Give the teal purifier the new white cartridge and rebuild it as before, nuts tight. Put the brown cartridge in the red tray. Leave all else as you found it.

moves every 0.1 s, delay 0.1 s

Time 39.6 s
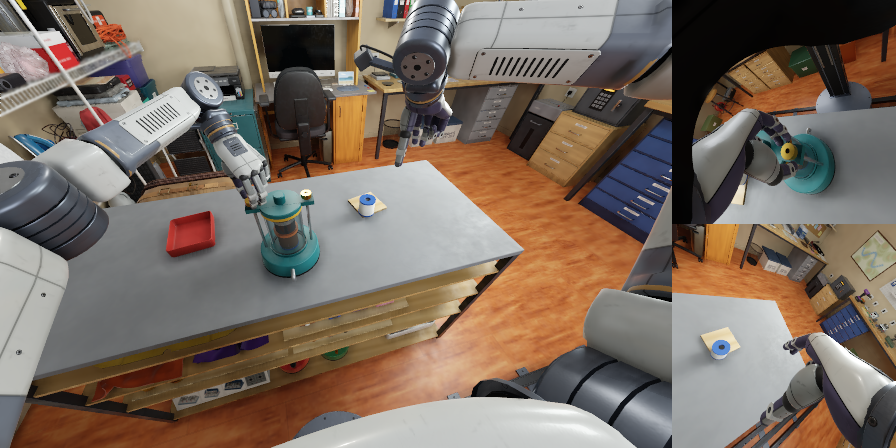C545 R541557367500600500557500582096t515488623i524605624m506606625r490540566l479539560e600508306 L449582356500600499431501572033t515477625i524429625m506429625r490460566l479461560e417542301

hold
L500500500
L499501500500500500500
hold
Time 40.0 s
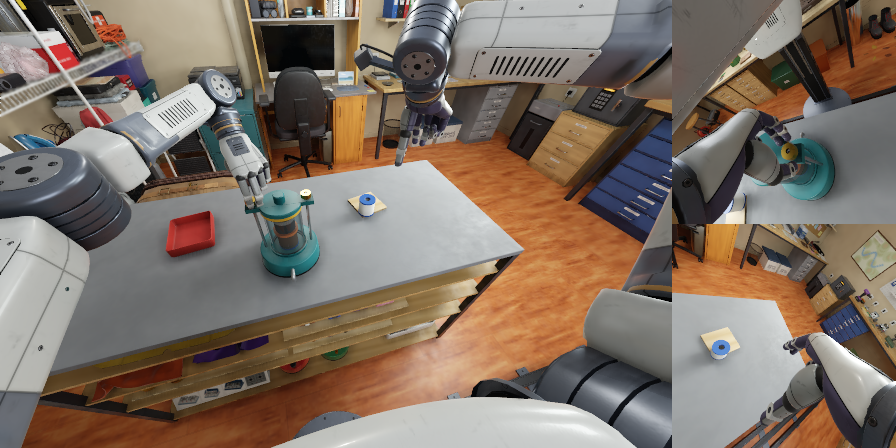C545 R541557367500600500557500582096t515488623i524605624m506606625r490540566l479539560e600508306 L449582356500600500441500580033t515477625i524429625m506429625r490460566l479461560e420540302

hold
Lt500494499i500504500m500504500
L500501500
L500501499500499500500t500495500i500504500m500504500
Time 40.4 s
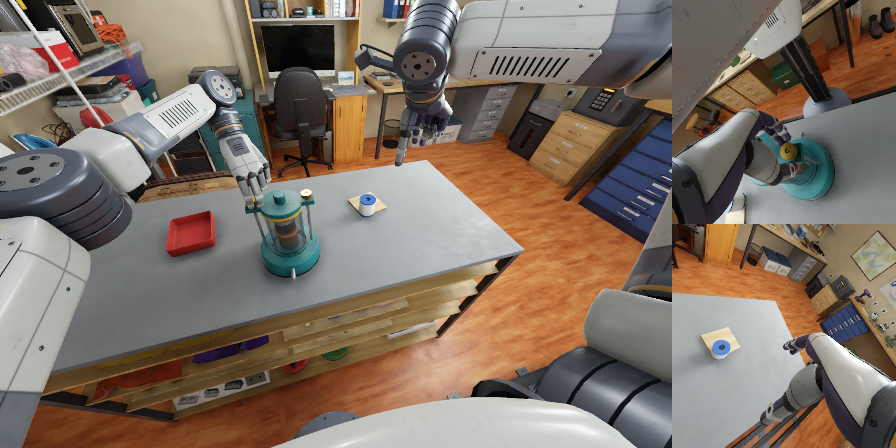C545 R541557367500600500557500582096t515488623i524605624m506606625r490540566l479539560e600508306 L449582356500600499441500580028t515474624i524431625m506431625r490460566l479461560e420540302

L500502499t500497500i500504500m500504500
L500501500500498500500t500497500i500504500m500504500e497496497
L500501500500497500500t500502500i500504500m500504500
L500500500500495500500t500499500i499500500m501500500
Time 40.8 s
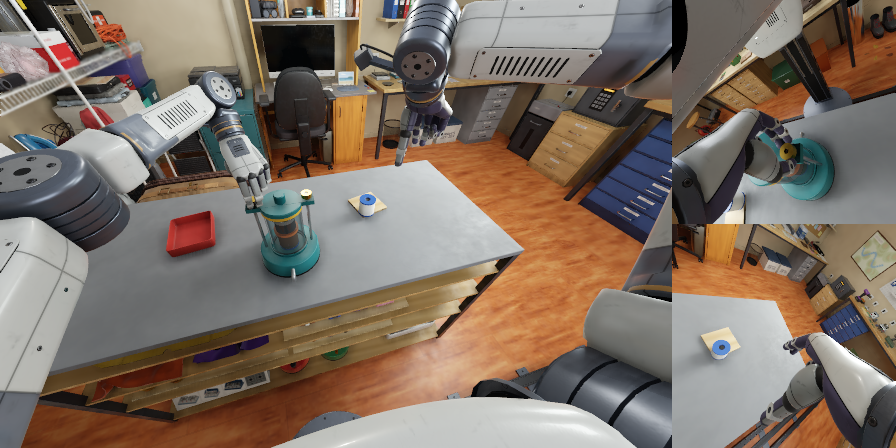C545 R541557367500600500557500582096t515488623i524605624m506606625r490540566l479539560e600508306 L449583356500600500439500579021t515471624i524435625m506435625r490460566l479461560e419540301

L500500500500490500500t501489497i499504499m500504498r500500499l500500499
L499501501500473500500t502477493i498508497m499508496r500500497l500500497
L499500500500454500500t503471489i498513495m499512494e447498477
L499500499501441500500t504474490i498514495m499511495r500500497
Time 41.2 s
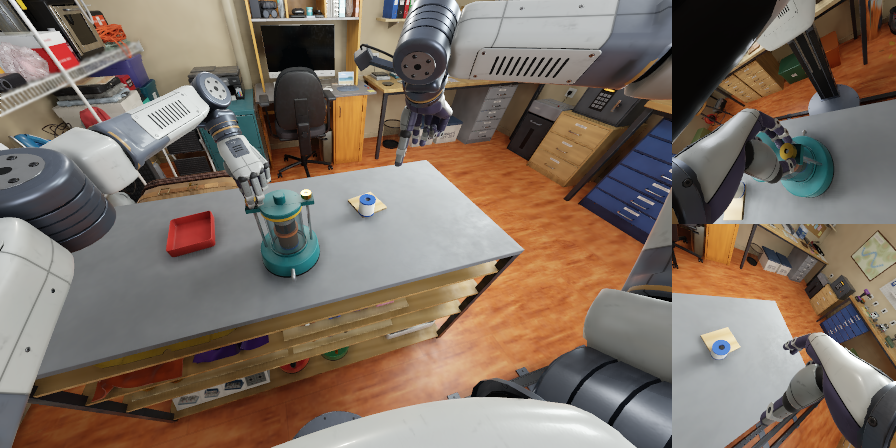C545 R541557367500600500557500582096t515488623i524605624m506606625r490540566l479539560e600508306 L449583356499600499422500563018t515469624i524435625m506437624r490460564l479460558e408540297

L500499499501439500500i498515495m500511496r500500497l501499498e439490461
L500499499500439499500r500500497l501499498
L501499499500439499500r500500497l501499498e458478459
L501499499501442499500t504475490r500500497l500500498
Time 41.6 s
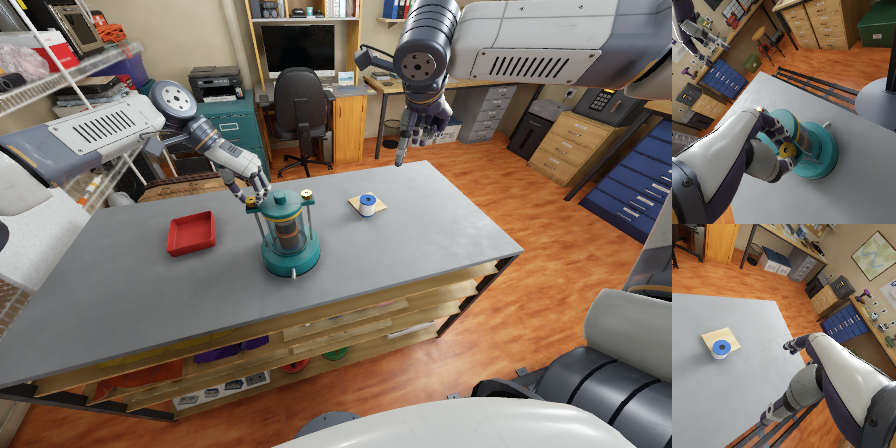C545 R541557367500600500557500582096t515488623i524605624m506606625r490540566l479539560e600508306 L449583356499600499401499489017t514469624i524436625m506437624r490460561l479460555e388535282

L501499499501445500500e484462470
L501499500500451500500r500499497l500500498
L502499500500454500500e511449484
L502500500500458500500e525443489
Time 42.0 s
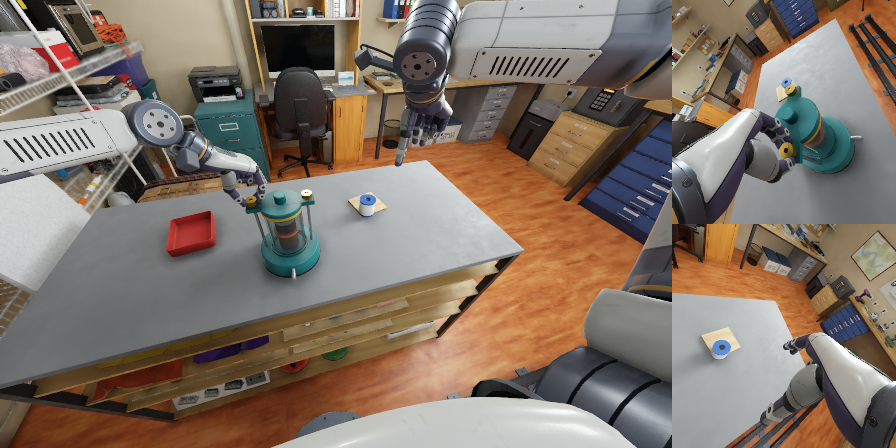C545 R541557367500600500557500582096t515488623i524605624m506606625r490540566l479539560e600508306 L449583356501600499431500427017t514469624i524436625m506437624r491460558l479459553e385520273

L502500500500459501500t505474490r499499499l500499498
L501500500500460501500
L501499500500459501500
L501500500500455501500t507474490m500512495r500498499e542470506
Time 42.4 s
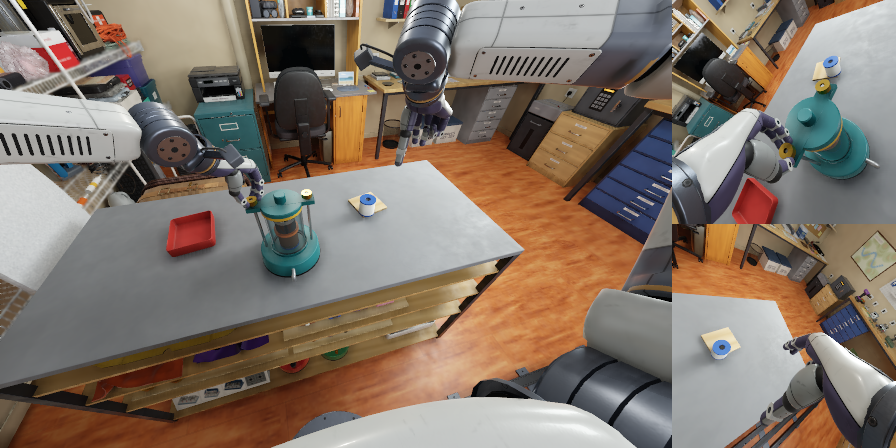C545 R541557367500600500557500582096t515488623i524605624m506606625r490540566l479539560e600508306 L449583356502600499478500402017t513469624i524437625m506437625r490459557l478459551e400500271

L501500501500450502500e530492516
L501499501500445502500e518512525
L501499501500441502500e518522533
L501499501500439501500e524526536
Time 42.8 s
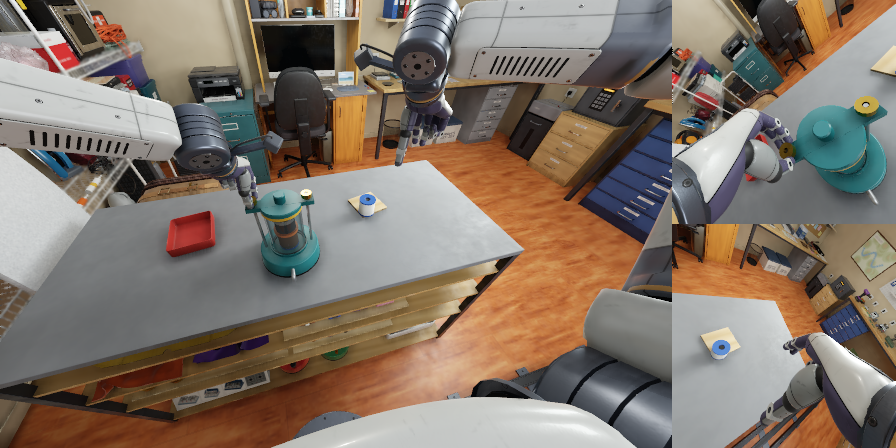C545 R541557367500600500557500582096t515488623i524605624m506606625r490540566l479539560e600508306 L449583356502600500543499410017t514469624i524436625m506437625r490457556l478458551e408501279

L501499502500439502500e525534539
L501499502500438501500e527539538
L501500502499438501500
L500500502499438501500e542522526
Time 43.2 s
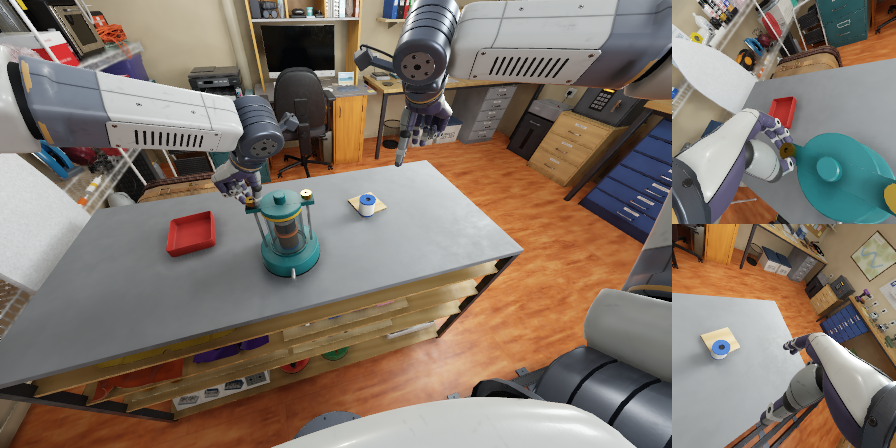C545 R541557367500600500557500582096t515488623i524605624m506606625r490540566l479539560e600508306 L449583356501600501595499468017t515469624i524436625m506437624r490457556l478458551e418513292

L500499501499437501500
L500499502499438501500
L499500501499439501500e534526517
L499500501499448501500e535514511
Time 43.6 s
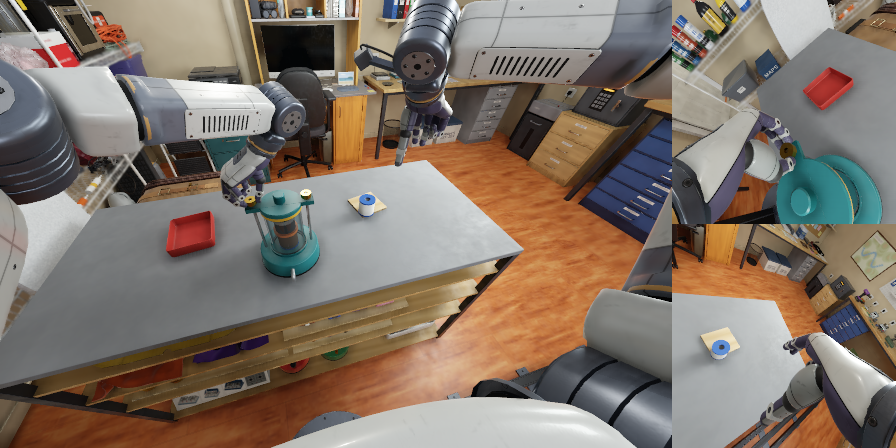C545 R541557367500600500557500582096t515488623i524605624m506606625r490540566l479539560e600508306 L449583356500600501589499546017t515469624i524436625m506437624r490457556l478458551e431522300

L500499501499469501500
L500499501500488500500
hold
hold
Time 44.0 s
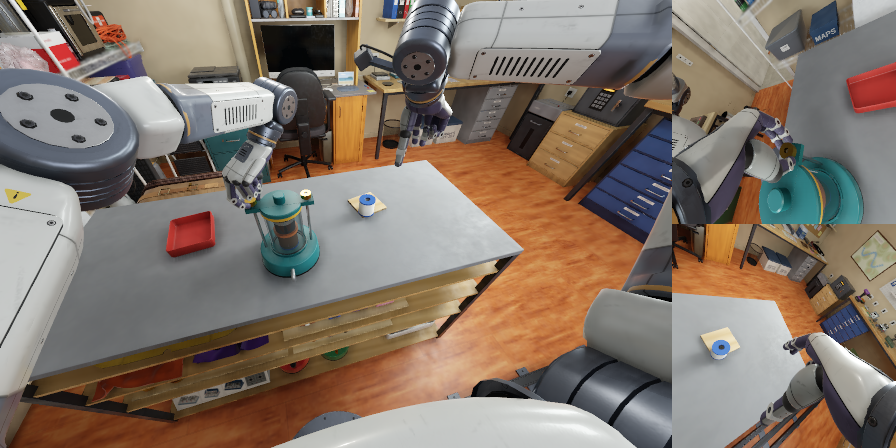C545 R541557367500600500557500582096t515488623i524605624m506606625r490540566l479539560e600508306 L449583356500600501566500575017t515469624i524436625m506437624r490457556l478458551e437523301

L499498500t504478492i497512496m499509496
L500497500500502500500t502490498i499505499m500504499
L499497500500505500500t500501500i500499500m500499500
L500497500500510500500t500503500i500497500m501497500
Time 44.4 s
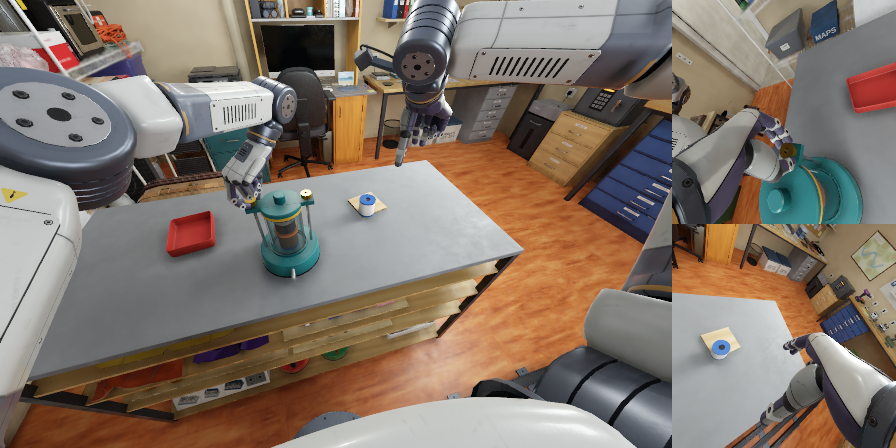C545 R541557367500600500557500582096t515488623i524605624m506606625r490540566l479539560e600508306 L449583356500600501567500574018t515469624i524436625m506437625r490457556l478458551e436522300

L499498500499527500500t500504500i500496500m500496500e484496496
L500499500500546500500t500506500i500494500m500494500r500502504l500501503e472491493
L500500500500558500500i500497500m500494500r500501504
L500499500501562500500m500497500r500502507l501502506
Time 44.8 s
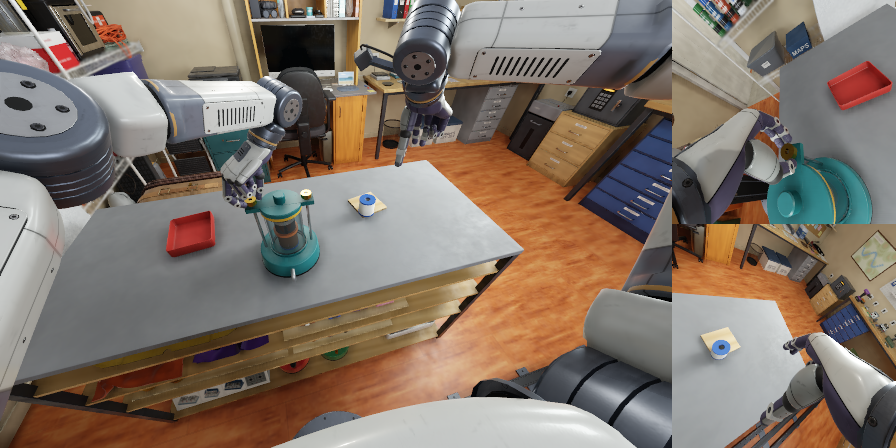C545 R541557367500600500557500582096t515488623i524605624m506606625r490540566l479539560e600508306 L449582356500600500591500541029t515475624i524430625m506431625r490458558l478459552e428519297

L500499499500561500500t500501500i499500500l500501503
L501500499500561500500r500500504
L500500499500561500500r500500502l500500502
L500500499500561500500r500500502
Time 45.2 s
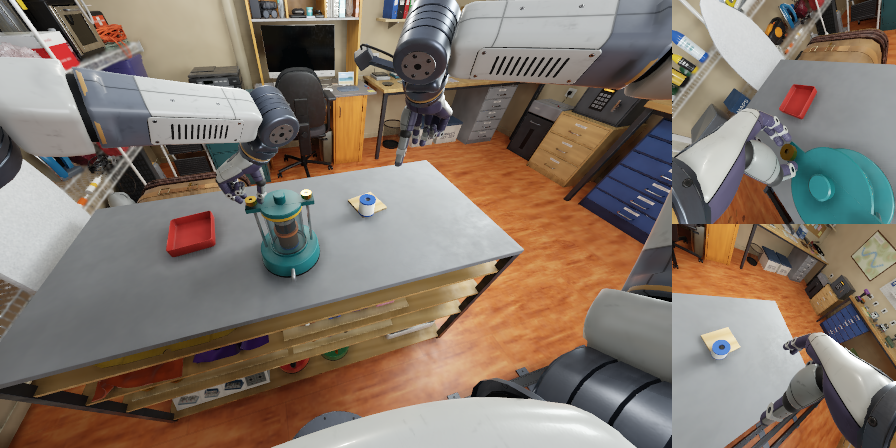C545 R541557367500600500557500582096t515488623i524605624m506606625r490540566l479539560e600508306 L449582356500600500592500462032t515477624i524430625m506429625r490459564l478460556e412513290

L499500499500561500500e449503471
L499501499500561500500r500500502l500500502
L499501499500561500500r500501501e453515471
L499501500500558499500
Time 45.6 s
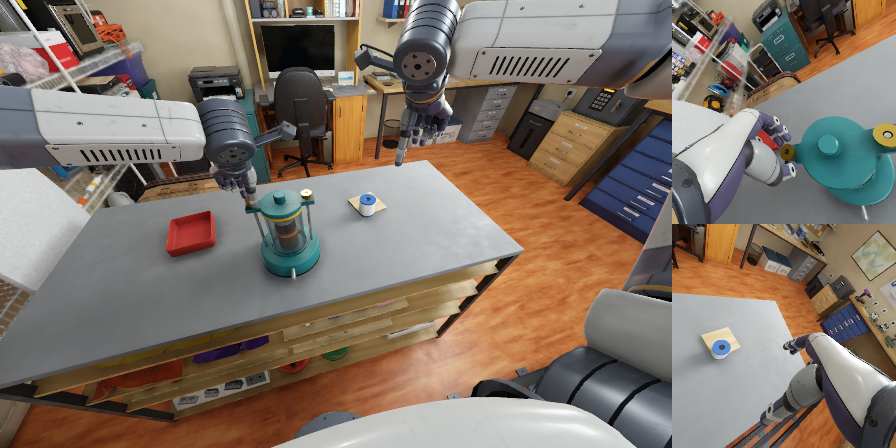C545 R541557367500600500557500582096t515488623i524605624m506606625r490540566l479539560e600508306 L449582356500600500536500407032t515477624i523430625m506429625r490459566l478461558e393516279

L499501500500554499500l501500501
L499501501500549499500
L499501501500546499500
L499500502500546499500e487536501
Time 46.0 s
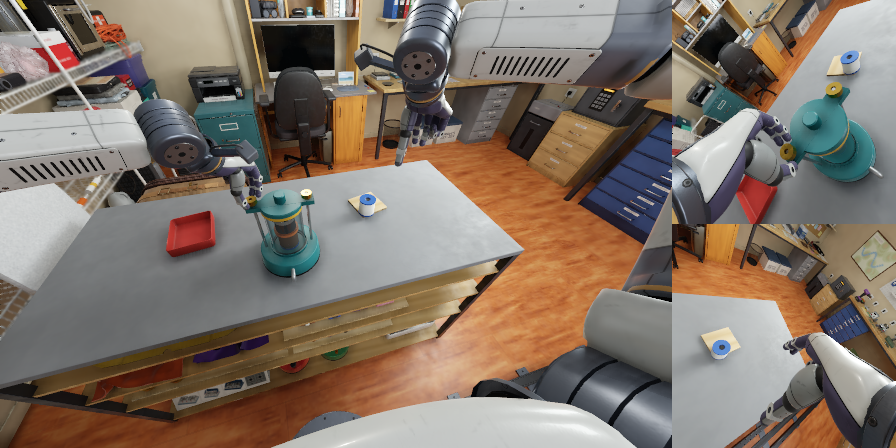C545 R541557367500600500557500582096t515488623i524605624m506606625r490540566l479539560e600508306 L449582356500600500467500406032t515477624i523430625m506429625r490460566l479461560e383526274

L499500501500545500500e493543508
L499501501500547500500
L499502500500550500500
L500501501500554500500
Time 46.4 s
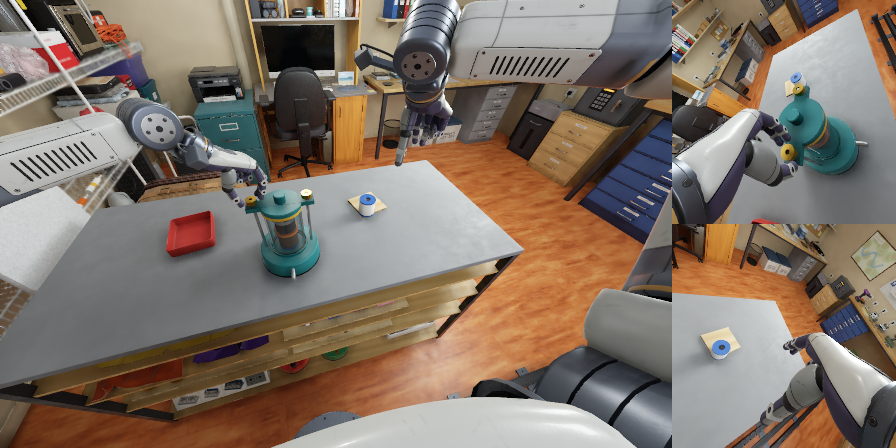C545 R541557367500600500557500582096t515488623i524605624m506606625r490540566l479539560e600508306 L449582356500600500419500441032t515477624i523430625m506429625r490460566l479461560e383541278

L501500500500557500500e533514534
L501500501500561500500
L501500501500563500500
L501500501500558500500
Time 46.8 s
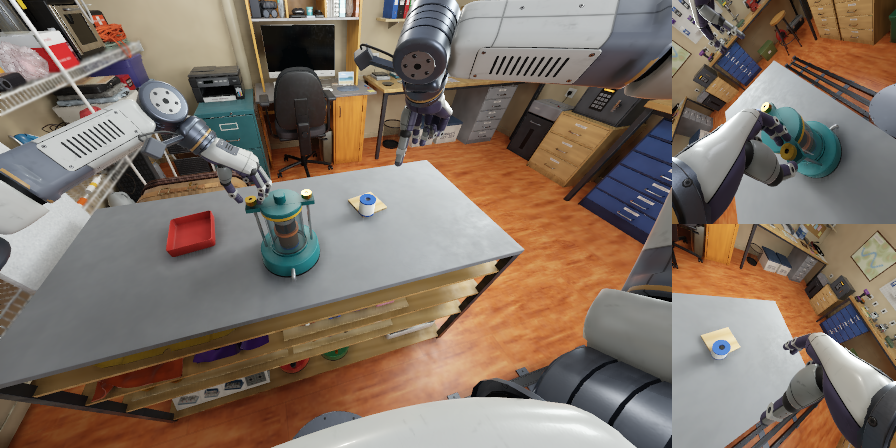C545 R541557367500600500557500582096t515488623i524605624m506606625r490540566l479539560e600508306 L449582356500600500401501513032t515477624i523430625m506429625r490460566l479461560e397546292

L501500500500544501500e547495526
L500500499500531501500
L499500499500524502500
L499501500500522501500e527493509
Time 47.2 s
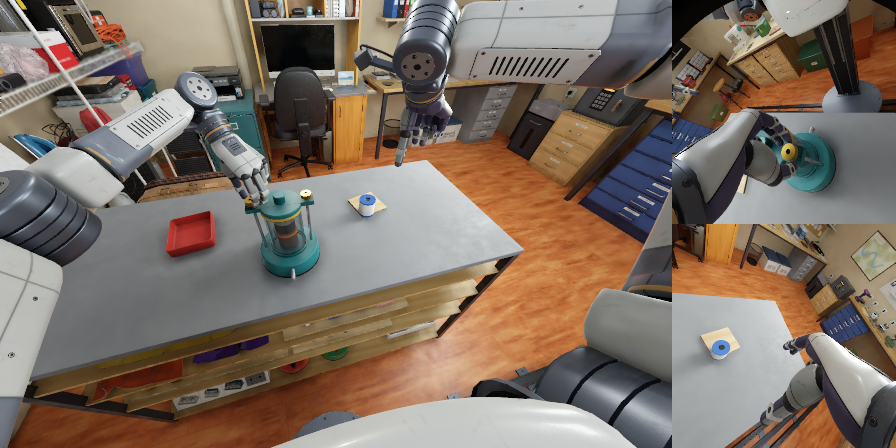C545 R541558367500600500557500582096t515488623i524605624m506606625r490540566l479539560e600508306 L449582356501600499422501563032t515477624i523430625m506429625r490460566l479461560e412545299

L501501501500522501500e528483507
L500500501500517501500e522481504
hold
L499499500
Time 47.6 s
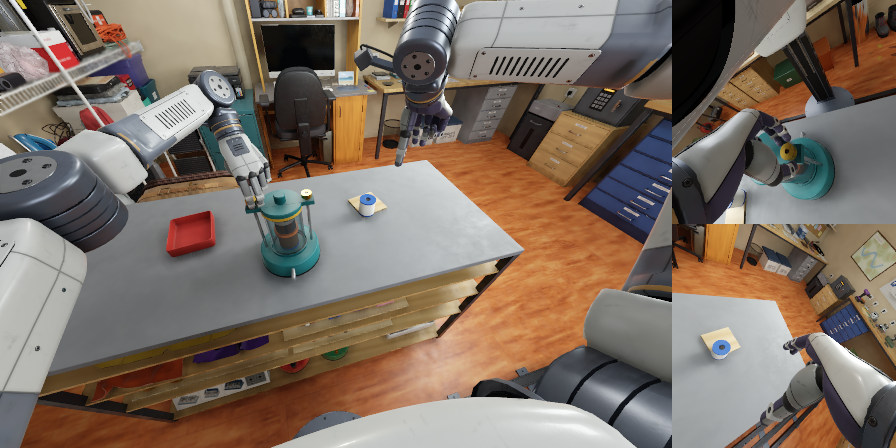C545 R541557367500600500557500582096t515488623i524605624m506606625r490540566l479539560e600508306 L449582356500600499441500581032t515477624i523430625m506429625r490460566l479461560e420539301

hold
hold
hold
Lt500499500i500501500
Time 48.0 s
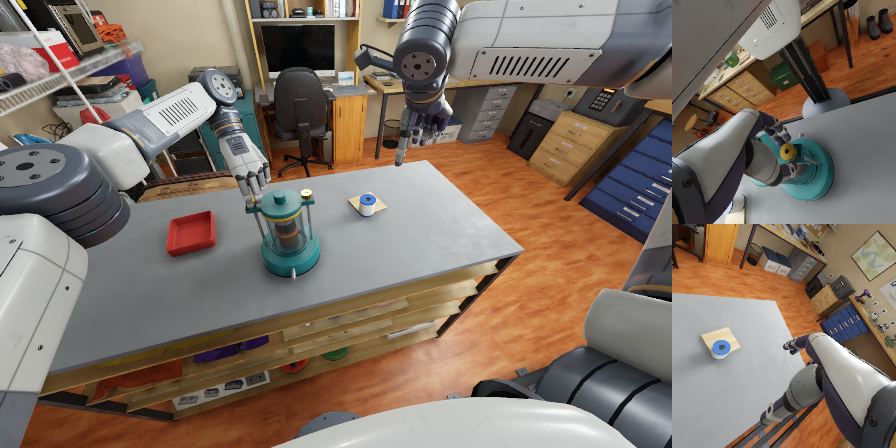C545 R541557367500600500557500582096t515488623i524605624m506606625r490540566l479539560e600508306 L449582356499600499441500581032t515477624i523430625m506429625r490460566l479461560e421539302

L501501500t500495500i500505500m500504500
hold
L500502500500499500500t500496500i500505500m500504500
L500502500500498500500t500496500i500505500m500504500
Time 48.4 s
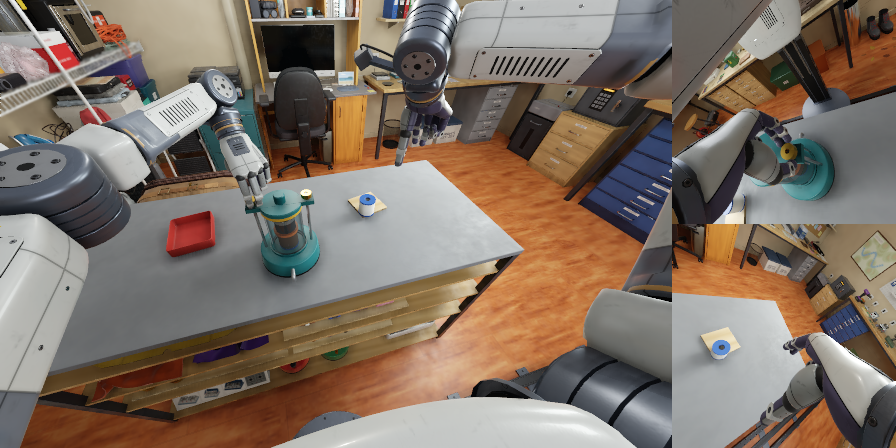C545 R541557367500600500557500582096t515488623i524605624m506606625r490540566l479539560e600508306 L449582356499600499441500581024t515473624i523434625m506433625r490460566l479461560e421539302

L500502499500497500500t500496500i500505500m500504500
L500501500500497500500t500501500i500499500m500504500
L500501500500495500500t500499500i500502500m501500500
L500501500500491500500t501488497i499506498m500504498r500499499l500500499
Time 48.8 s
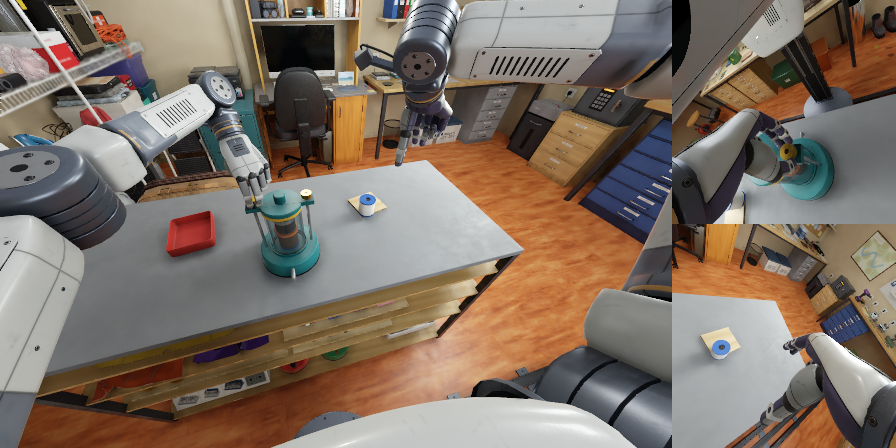C545 R541557367500600500557500582096t515488623i524605624m506606625r490540566l479539560e600508306 L449583356499600499438500579022t515473625i524436626m506436625r490460566l479461560e419540301

L499501500501473500500t502479494i498511497m500508497r500500497l500500497e466496487
L499500500501454500500t502479493m499508497
L499500500500442499500t503479493i498511497m499508497r500500497
L500500500500439499500t503477492i498513496m499510496r500500497l501499498e440493461
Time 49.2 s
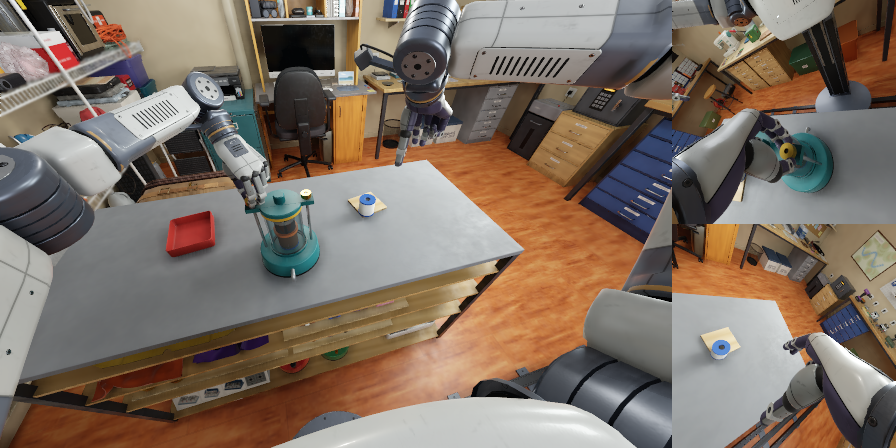C545 R541557367500600500557500582096t515488623i524605624m506606625r490540566l479539560e600508306 L449583356499600500412499547018t514470624i524437626m506436625r490460563l479461557e402538294

L500500500500438499500t504475490i498514495m500511495r500500497l501499498e448483459
L501500499501439500500t504474490i498515495m500512495r500500497l501499498
L501500499501443500500r500500497l500500498
L501499500501446500500t505474490i497514495l500500498e484465470
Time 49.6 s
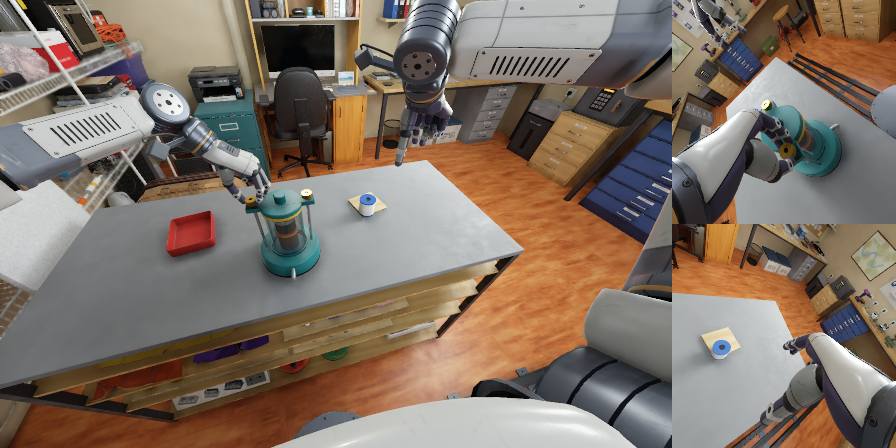C545 R541557367500600500557500582096t515488623i524605624m506606625r490540566l479539560e600508306 L449583356499600499405499470017t513469624i525438625m506437625r490460560l479460555e386531279

L501499500501450499500r500499497l500500498
L501499500501454499500e511449483
L502500500500457500500t507475490m500511495l500499498e529438488
L502500500500458500500t507475491r499499499
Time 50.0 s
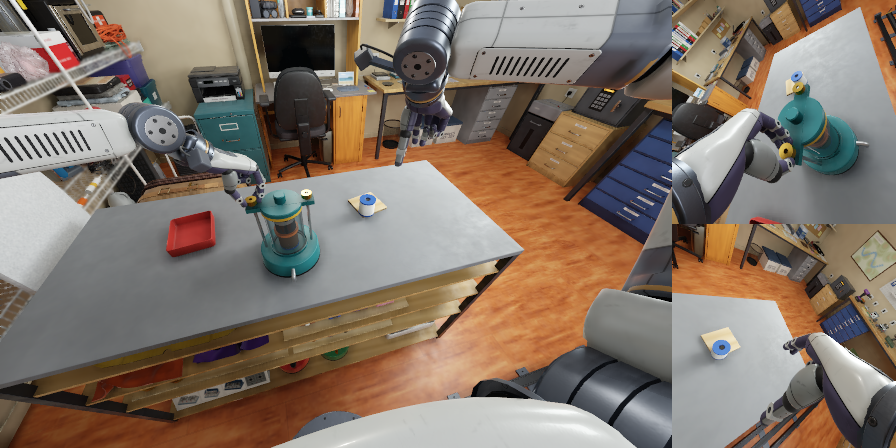C545 R541557367500600500557500582096t515488623i524605624m506606625r490540566l479539560e600508306 L449583356501600500442500418017t513469624i524438625m506437625r491459557l479459552e389513272

L501500500500458501500t507474490
L501500500500459501500r499499499e561448499
L501500500499457501500r500498499e555464504
L501500500500453501500t507474490e538485510
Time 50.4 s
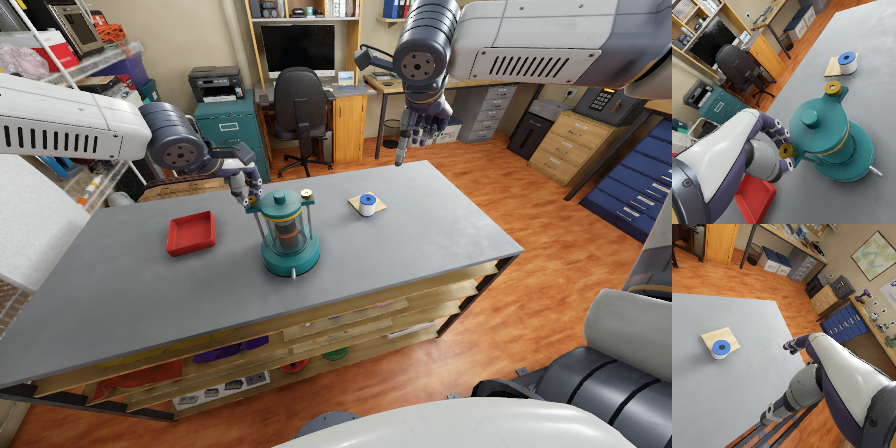C545 R541557367500600500557500582096t515488623i524605624m506606625r490540566l479539560e600508306 L449583356501600500493500400017t513469624i524438625m506437625r490458556l478459551e409493271

L501500500500450501500e521505518
L501500501500445501500e513519528
L502499501500441501500e511531535
L502499501500438501500e511541541
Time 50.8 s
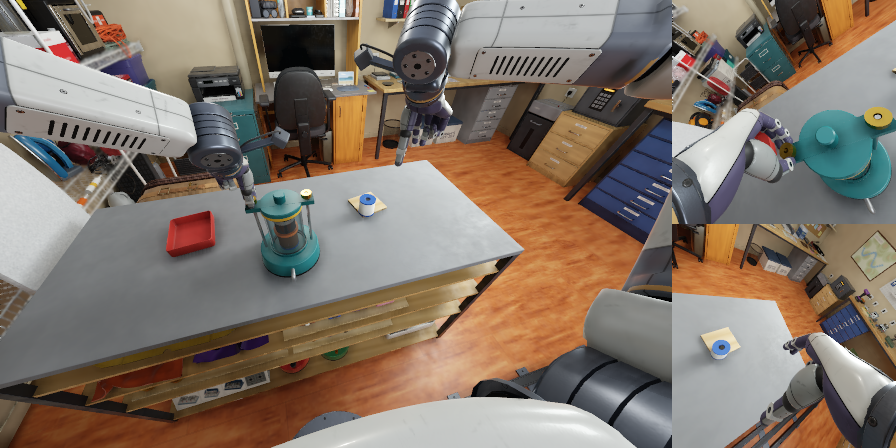C545 R541557367500600500557500582096t515488623i524605624m506606625r490540566l479539560e600508306 L449583356501600500556500417017t515469624i524437626m506437624r490457556l478459551e415498280

L502499501500438500500e513548541
L501500501499438500500
L501500501499437500500
L501499501499438501500
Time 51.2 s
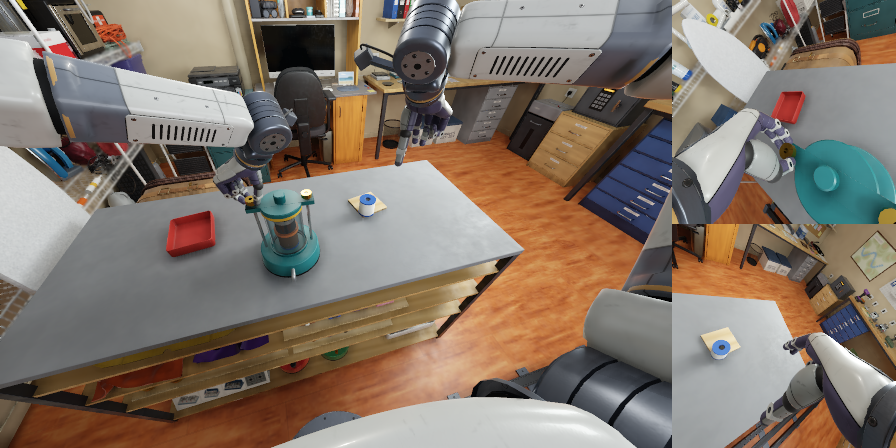C545 R541557367500600500557500582096t515488623i524605624m506606625r490540566l479539560e600508306 L449582356501600501599499484017t514469624i524437625m506437624r490457556l478459551e423512293

L501499501499439500500
L500500501499440500500
L500500500499445500500e532520514
L500500500499464500500
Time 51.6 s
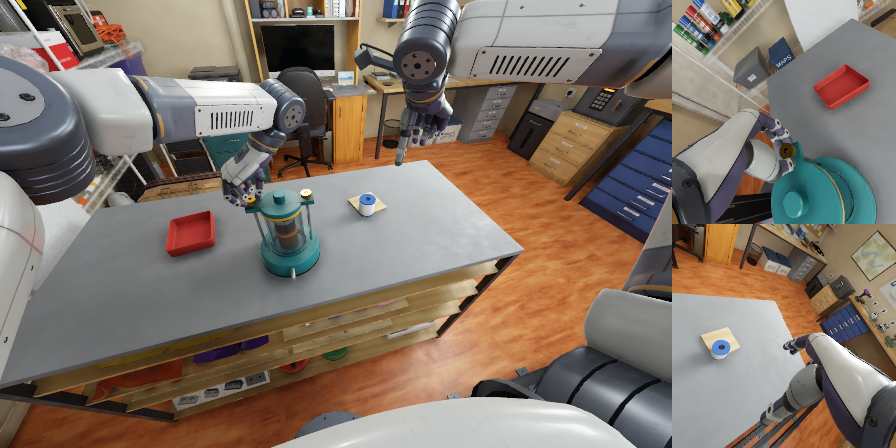C545 R541557367500600500557500582096t515488623i524605624m506606625r490540566l479539560e600508306 L449582356499600501581500559017t514469624i524437625m506437624r490457556l478459551e434523300

L501499501499484500500t507474490i497515495e515501501
hold
hold
Lt506475491i498515495m499511496
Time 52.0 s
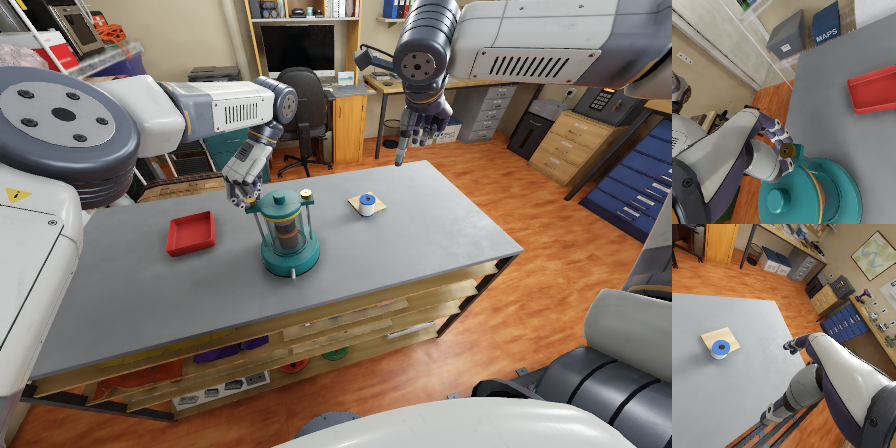C545 R541557367500600500557500582096t515488623i524605624m506606625r490540566l479539560e600508306 L449583356499600501565500576017t515469624i524437626m506437624r490457556l478459551e438523301

L500498500500501499500t503488496i499507497m500505498
L500497500500502499500t500501500i500499500m501500500
L500497500499505499500t500503500i499497500m501498500
L500498500499510499500t500504500i499496500m500496500e495498499
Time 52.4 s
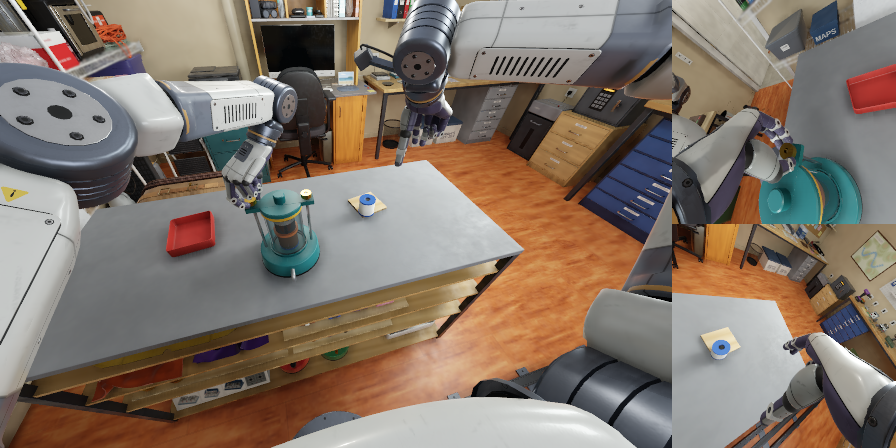C545 R541557367500600500557500582096t515488623i524605624m506606625r490540566l479539560e600508306 L449582356499600501566500575020t515471624i524436626m506435625r490457556l478459551e437522300

L501499500499528500500t500506500i500493500m500493500r500502502l500501501e482497497
L501500500500546500500i500495500m500493500r500501504l500501503
L501499500500559500500t500503500m500498500r500503505l501503504
L500498499500561500500r500501506l501501505e463480482
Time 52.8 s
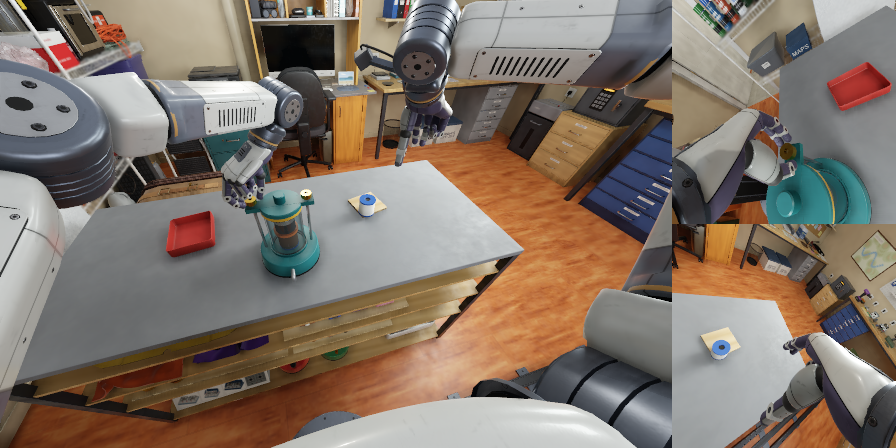C545 R541557367500600500557500582096t515488623i524605624m506606625r490540566l479539560e600508306 L449582356500600501591500541033t515477624i524430626m507428625r490458558l478460553e429518297

L501499498499561500500
L500500499500561500500r500500504l500500503
L500500500500562500500
L500501499500562499500r500500502l500500502e450496473
